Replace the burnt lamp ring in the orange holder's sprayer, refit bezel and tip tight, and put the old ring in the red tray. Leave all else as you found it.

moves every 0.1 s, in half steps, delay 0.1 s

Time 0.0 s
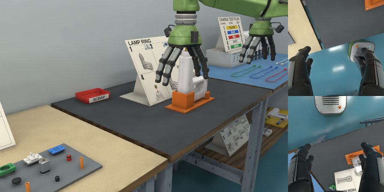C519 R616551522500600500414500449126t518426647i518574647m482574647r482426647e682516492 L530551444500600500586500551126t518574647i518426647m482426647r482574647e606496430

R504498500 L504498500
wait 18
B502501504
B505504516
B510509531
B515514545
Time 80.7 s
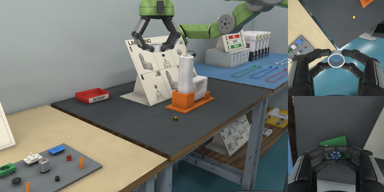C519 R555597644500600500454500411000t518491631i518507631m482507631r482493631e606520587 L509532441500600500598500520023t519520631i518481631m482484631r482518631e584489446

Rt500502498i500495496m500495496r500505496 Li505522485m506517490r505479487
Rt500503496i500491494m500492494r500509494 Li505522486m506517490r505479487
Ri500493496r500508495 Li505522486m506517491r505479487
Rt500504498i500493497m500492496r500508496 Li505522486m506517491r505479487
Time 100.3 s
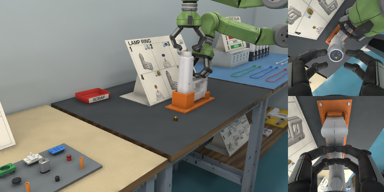C519 R557575535475593472575500433000t518494629i518505629m482506631r482494630e648529541 L544542519500600500600500495040t519528631i518472630m482472631r482528630e605491473

L482488437
Re500498500 L477514417e498524462
L472540408e499538458
Re500502500 L474566409e497548460
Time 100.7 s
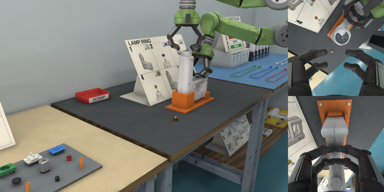C519 R557575535475593472575500434000t518494629i518505629m482506631r482494630e648529541 L539542505500600501600500495040t519528631i518472630m482472631r482528630e605492468

L477580421
L482594433
L484600441
L487602449
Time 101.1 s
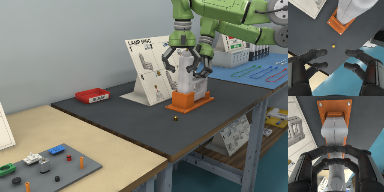C519 R557575535475593472575500433000t518494629i518505629m482506631r482494630e648529541 L534561488501600500600499495040t519528631i518472630m482472630r482528630e605502460

L489606453
L489604457
L492598462
L494576472
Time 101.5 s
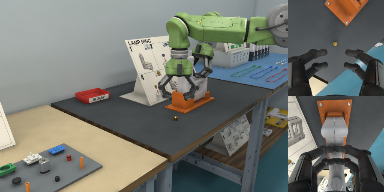C519 R557575535475593472575500433000t518494629i518505629m482506631r482494630e648529541 L531583478501600500600499495040t519528631i518472630m482472630r482528630e604511455

L497552482
L497526492
hold
hold
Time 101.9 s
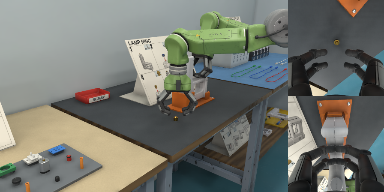C519 R557575535475593472575500433000t518494629i518505629m482506631r482494630e649529541 L530593475501600500600499495040t519528631i518472630m482472630r482528630e603515454

hold
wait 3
L502500502
hold
hold
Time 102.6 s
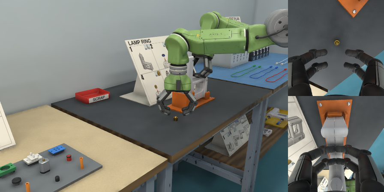C519 R557575535475593472575500434000t518494629i518505629m482506631r482494630e648529541 L530593475500600500600500495040t519528631i518472630m482472630r482528630e603515454

hold
L503514510t500495500i500505500m500505500r500495500
L505528518
L505530516t500498500i500501500m500501500r500499500
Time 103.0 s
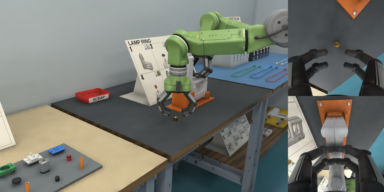C519 R557575535475593472575500434000t518494629i518505629m482506631r482494630e648529541 L531595477500600500600500495036t519526631i518474630m482474630r482526630e603515455

L503526508t500497498i500504498m500504498r500496498
L502526502t500501500i500500501m500501500r500499500
L502524500t500499499i500505499m500505499r500495499
L502514500t500500501i500500501m500500501r500500501
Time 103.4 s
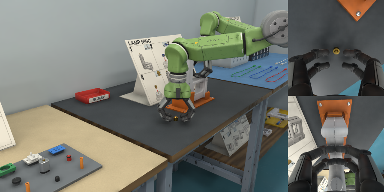C519 R557575535475593472575500433000t518494629i518505629m482506631r482494630e648529541 L531602478501600500600499495031t519524630i518477630m482477630r482523630e601516456

Lt500498500i500503500m500502500r500498500
Lt500499501i500499501m500498501r500501501
hold
Lt500498500i500502500m500502500r500498500
Lt500495500i500505500m500505500r500495500
Lt500495500
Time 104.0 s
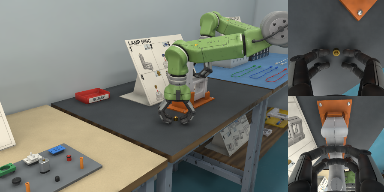C519 R557575535475593472575500434000t518494629i518505629m482506631r482494630e648529541 L531603478500600500600500495027t519522631i518479631m482478630r482521630e601516456

Lt500496500i500505500m500505500r500495500
Lt500497500i500505500m500505500r500495500
Li500505500m500505500r500495500
Lt500497500i500505500m500505500r500495500
